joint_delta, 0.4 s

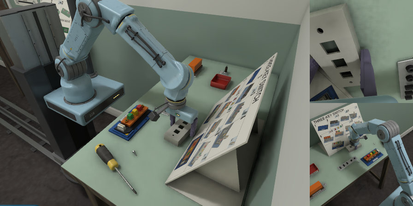R joints 9 40 9 88 -24 62 -98, 628 -31 25, 0 0 -100, -99 11 0, 69. Torso joints 437. Camera 856 -500 513, -44 67 -61, 84 54 -2

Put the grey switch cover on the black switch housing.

R500502500498500500500485
